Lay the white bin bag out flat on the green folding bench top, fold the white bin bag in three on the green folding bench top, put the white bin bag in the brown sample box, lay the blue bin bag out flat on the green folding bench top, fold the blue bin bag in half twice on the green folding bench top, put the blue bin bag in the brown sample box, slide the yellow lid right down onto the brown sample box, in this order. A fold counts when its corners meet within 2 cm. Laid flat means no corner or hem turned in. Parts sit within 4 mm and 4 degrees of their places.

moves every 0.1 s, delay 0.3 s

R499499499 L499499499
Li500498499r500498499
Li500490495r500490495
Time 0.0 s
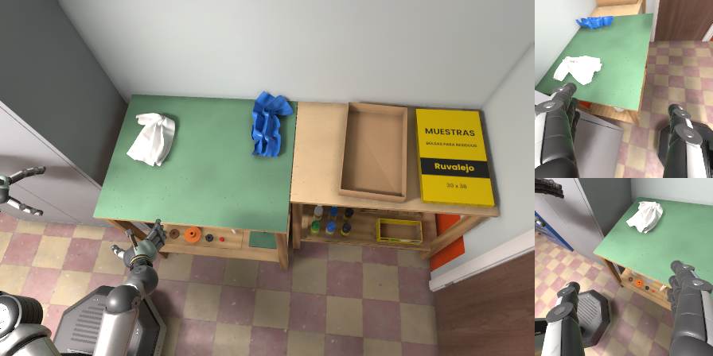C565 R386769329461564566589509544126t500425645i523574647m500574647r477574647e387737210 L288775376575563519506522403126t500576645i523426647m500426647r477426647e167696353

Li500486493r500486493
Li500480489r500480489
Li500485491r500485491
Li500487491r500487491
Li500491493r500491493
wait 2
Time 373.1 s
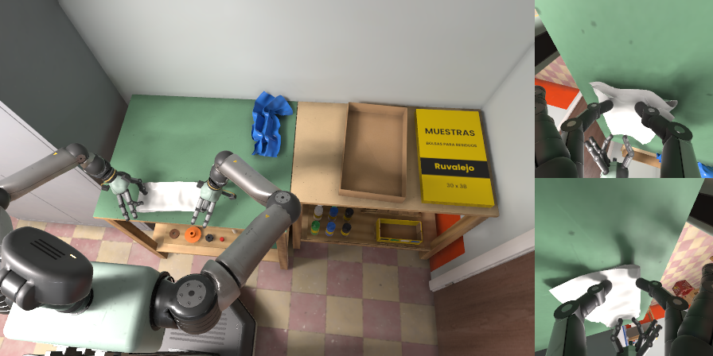C565 R420832381454588486489479403033t500474645i523602629m500525646r477602630e500742339 L355832390548584476511521597030t500525645i523397629m500477647r477397629e279740353

R499499504 L498499495
R499499503 L498499495
R499499502
L499499498
hold
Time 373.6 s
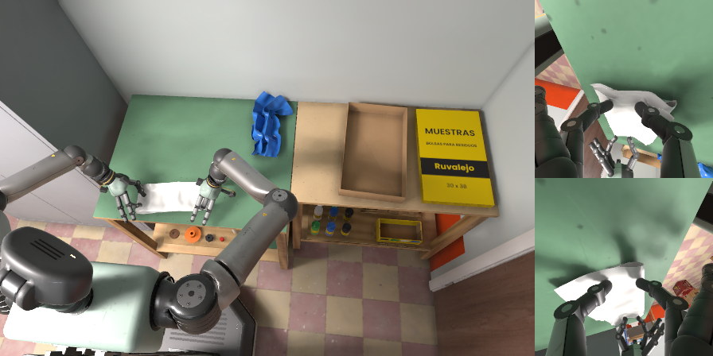C565 R419832384454588486489479403033t500474645i523602629m500525646r477602630e498741340 L354831388548584476511521597030t500525645i523397629m500477647r477397629e277740352

hold
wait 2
R500497499 L500497499
R500494499 L500494499
R500489499 L500490499
R500485497e502490502 L500486498501500500500
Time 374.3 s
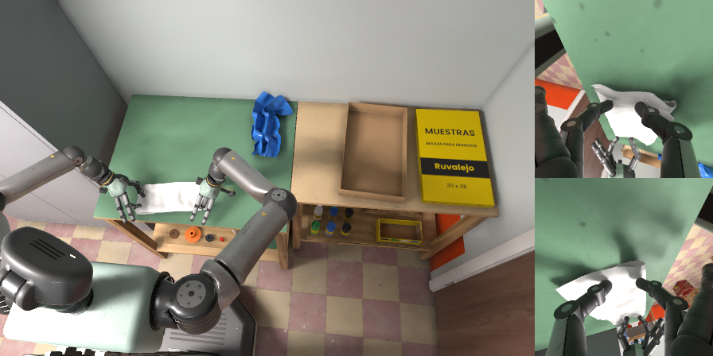C565 R419832384454588486489479403033t500474645i523602629m500525646r477602630e497741341 L354831387548584476511521597030t500525645i523397629m500477647r477397629e276740351

R498480494502500499500 L500481498503500500500
R496476491505499499500 L498477498504500500500
R493475487507498499500 L496475497506500499500
R491475484509498499500 L495476496507500499500
R490476484509497500500 L495478496508500499500
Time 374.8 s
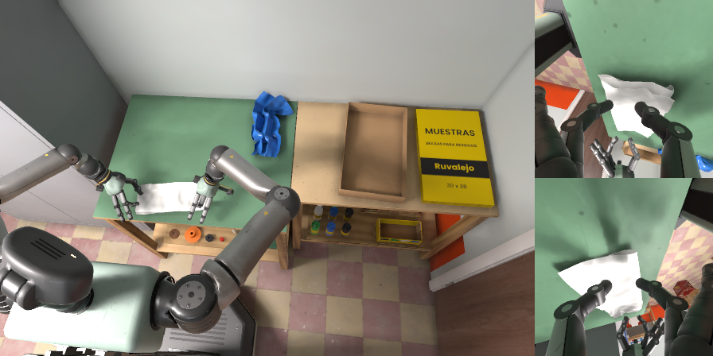C565 R418824383455588488489482402033t500474645i523602629m500525646r477602630e499737340 L353824387548585479511518598030t500525645i523397629m500477647r477397629e274738350

R492480485508497500500 L496481497507500499500
R494486489506499499500 L498486498505500499500
R496491494504499500500 L499491499
R498496497502499500500 L499496499501500500500
R500498498
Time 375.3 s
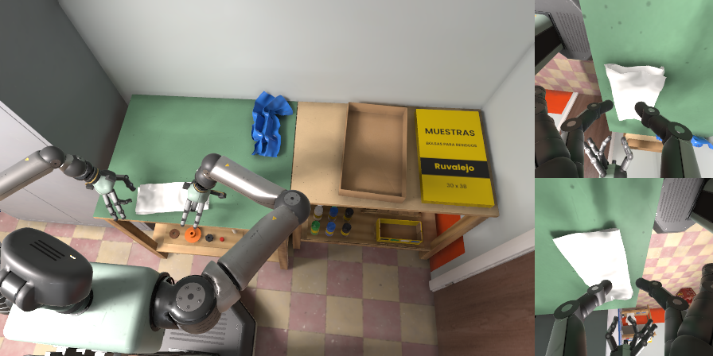C565 R413812376456590501493497400033t500474645i523602629m500525646r477602630e506733336 L351813386549586490511505599030t500525645i523397629m500477647r477397629e265733343

hold
hold
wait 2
R502502498499501502500t500501500m500499500
R503505496498501504500t500504499i500498502m500494499r500499501
R506509492498501507500t500501500i500501500m500499500r500500499
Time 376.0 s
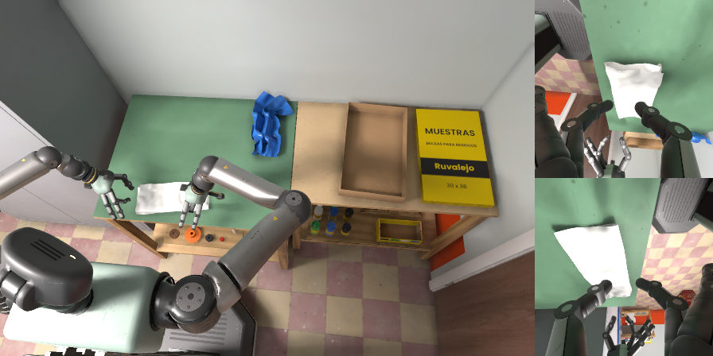C565 R412810375456590503494500400033t500474645i523602629m500525646r477602630e507732335 L350811386549587491511504599030t500525645i523397629m500477647r477397629e264732341

R509514489497502510500t500502500i500500501m500497500
R510518487495503512500t500500501i500500499m500501501
R511521486494503514500
R511520486495503514500i500501499m500501500r500502498
R511521488496503513500
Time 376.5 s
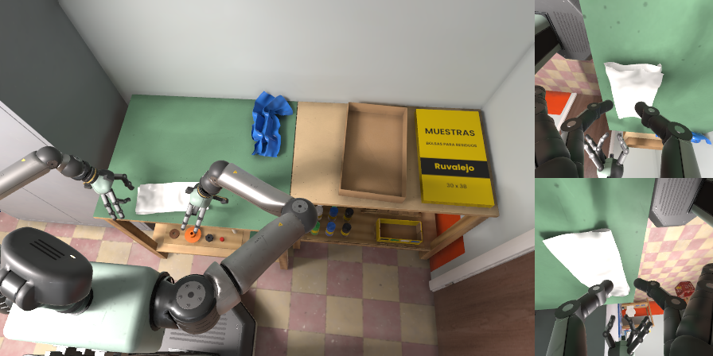C565 R414814372448585500492495400029t500475645i523603629m500522646r477600632e512736329 L350811386549586491511504599030t500525645i523397629m500477647r477397629e264732341

R508520491498502511500r500502498
R505519494499502509500r500505496
R502516496499502507500
R501513498500501505500
R500508499501500503500
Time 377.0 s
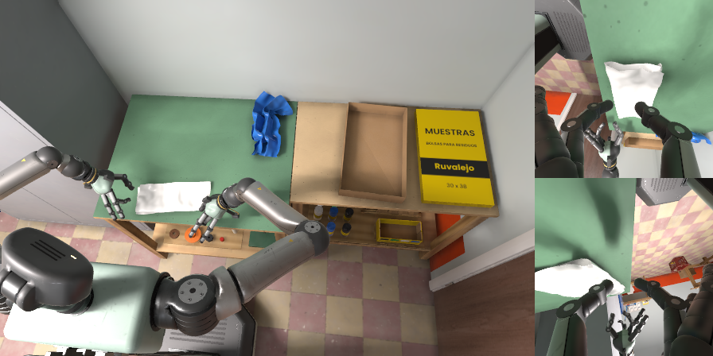C565 R419825366429570496489484402030t500475645i523603629m500523646r477597634e518745316 L351811386549587491511504599030t500525645i523397629m500477647r477397629e264732341

R500505499500500502500r500502498
hold
R500500499
Rr500502498
hold
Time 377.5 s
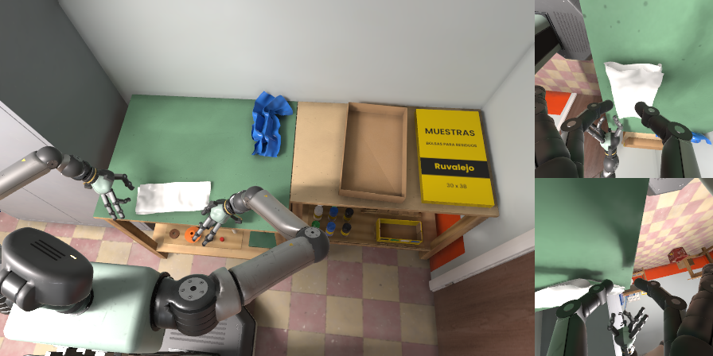C565 R420832365423564497489482402030t500475645i523603629m500523646r477601630e518749314 L351811386549587491511504599030t500525645i523397629m500477647r477397629e264732341

Rr500503497
R500499500
R500499501
R501500504
R501500506
R501500506
R502500506
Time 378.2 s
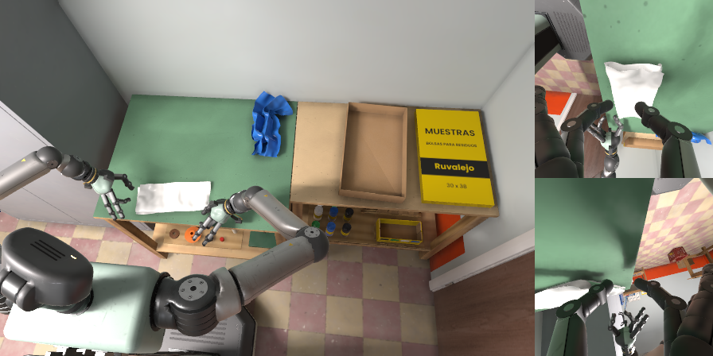C565 R420832365423563497489482402030t500475645i523603629m500523646r477601631e518749314 L351811386549587491511504599030t500525645i523397629m500477647r477397629e264732341

R502500505
R501499503
R500499500
R499499498
R499499494
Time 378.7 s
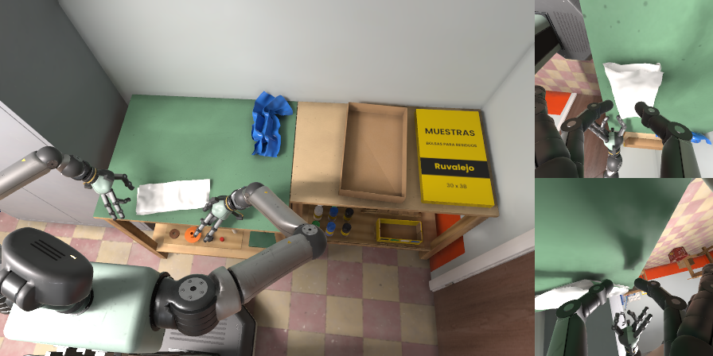C565 R421832369423564497489482402030t500475645i523603629m500523646r477601631e517750316 L351811386549587491511504599030t500525645i523397629m500477647r477397629e264732341

R499498492
R499498491
R499499492
R499499494e502497498
R499499495e501497500
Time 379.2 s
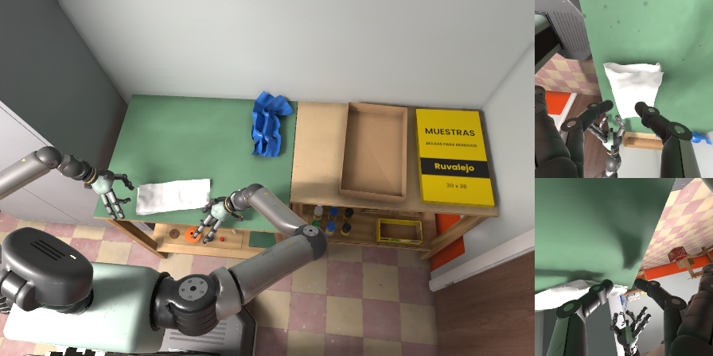C565 R420832367423563497489482402030t500475645i523603629m500523646r477601631e517749315 L351811386549587491511504599030t500525645i523397629m500477647r477397629e264732341

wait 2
R500499499
hold
R499498499t500499499m500501500
R498495499501500499500t500498499m500502500
R496492498502500496500t500498500m500502500
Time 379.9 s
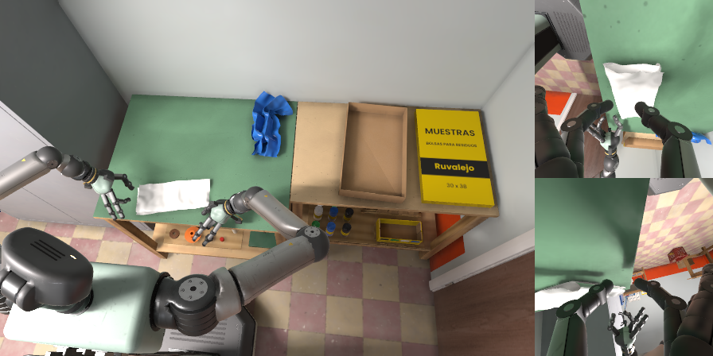C565 R420832365423564497489482402030t500475645i523603629m500523646r477601631e518749314 L351811386549587491511504599030t500525645i523397629m500477647r477397629e264732341

R491487499502499492500 L500497498501500500500
R485482501502497489500 L499494497502500500500
R475482506503496487500 L498489495504500501500
R466486511504494486500 L498483493506500502500
R458490517504492485500 L497477492508500502500
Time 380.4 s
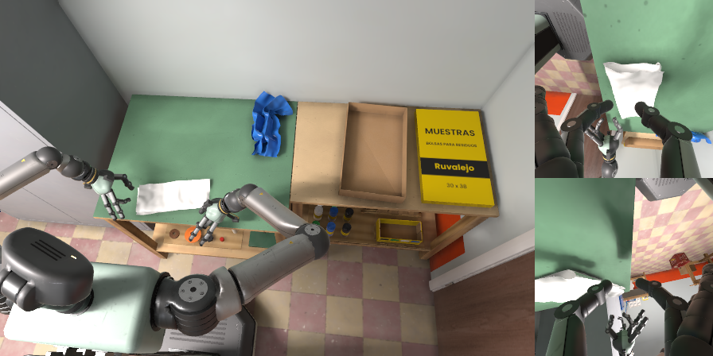C565 R417828365428570498489486402033t500474645i523603629m500525647r477601631e518747315 L351811386549587492511503599030t500525645i523397629m500477647r477397629e264732341

R455494520503492485500 L497475490510500502500
R457498519503493486500e443488550 L497476490509500503500
R464501516503494488500 L498479492508499502500
R477507510502496492500 L499486494505500501500
R487512505501497496500 L501491496503500501500
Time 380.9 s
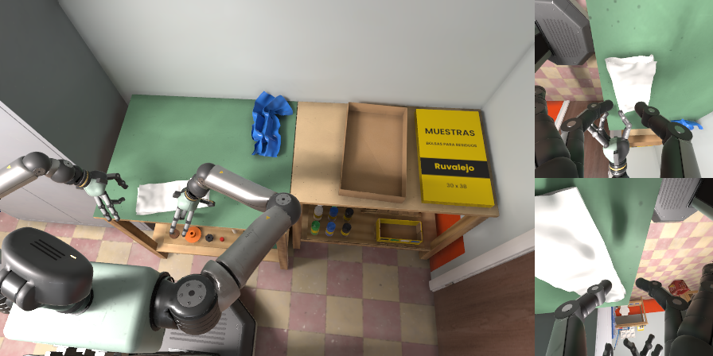C565 R397823373450586495500494400034t500473645i523603629m500525647r477601631e500743338 L349800382546589505511489599030t500525645i523397629m500477647r477397629e259728335

R495515502 L502495498
R500516500
R501514499
R500511499t500502500m500498500r500502498
R500506499t500506500m500495500 L500499498
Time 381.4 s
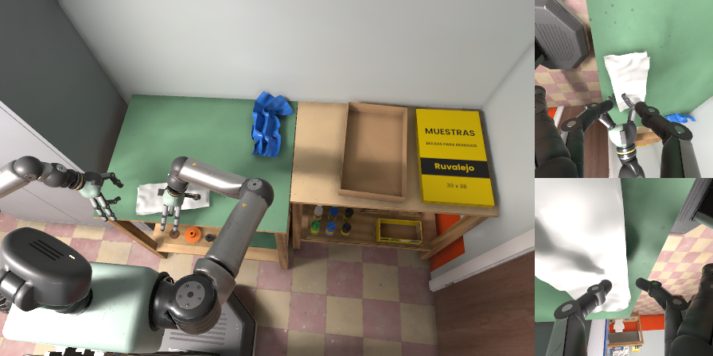C565 R387829377459591494505496400034t500473645i523603629m500525647r477601631e481742350 L348795381544589511511482598030t500525645i523397629m500477647r477397629e256725332

R501502500
R501500501t500506500m500495500
R501499502t500506500m500495500
R500499502t500506500m500495500
R500499502t500506500m500495500
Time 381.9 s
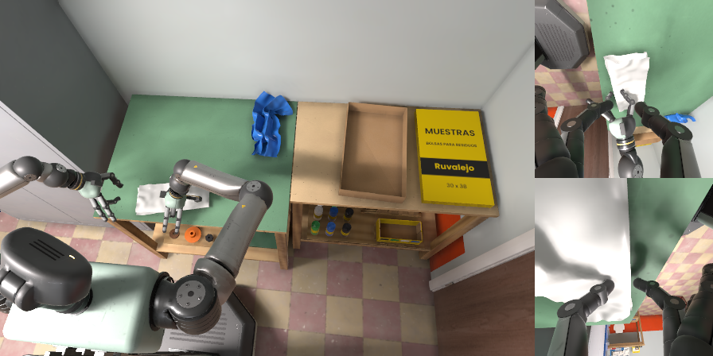C565 R387833378459591494505496400025t500478645i523603629m500521647r477600632e480744349 L348795380544589511511483598030t500525645i523397629m500477647r477397629e256725332

R501499501t500506500m500495500
R501499502t500506500m500495500
R501499502t500506500m500495500
R501499502t500506500m500495500
R501499502t500506500m500495500
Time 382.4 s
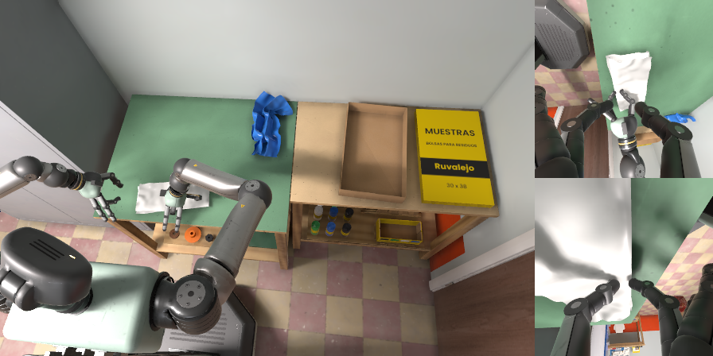C565 R387833379459591494505496400010t500486645i523603629m500514647r477600632e480744350 L348795380544589511511483598030t500525645i523397629m500477647r477397629e256725332

R500499502t500506500m500495500
R500499501t500506500m500495500
R501499501t500506499m500494499
R501499501t500505499m500493499
R501499501m500495498
